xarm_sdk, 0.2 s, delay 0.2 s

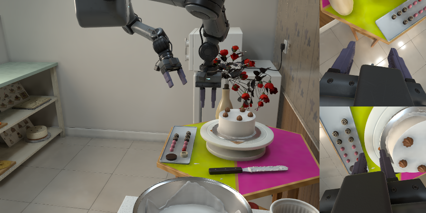R 386 -174 170, 0 0 -100, 97 -26 0, 29. L 299 110 183, 32 -53 -78, -85 -52 0, 70. Base. Camera 150 -1261 553, 4 94 -33, 100 -5 -3
right.set_servo_cartesian([386.3, -173.7, 169.6, 179.8, 0.2, 74.9])
right.set_gripper_position(263)
left.set_servo_cartesian([299.0, 110.0, 183.0, -180.0, -38.3, -58.7])
left.set_gripper_position(637)
base.move(0.0, 0.0, 0.0)

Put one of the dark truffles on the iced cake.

right.set_servo_cartesian([339.4, -118.7, 104.8, 179.9, 0.1, 74.9])
left.set_servo_cartesian([299.2, 110.1, 183.1, -179.9, -38.3, -58.7])
base.move(-0.2, 0.0, 0.0)
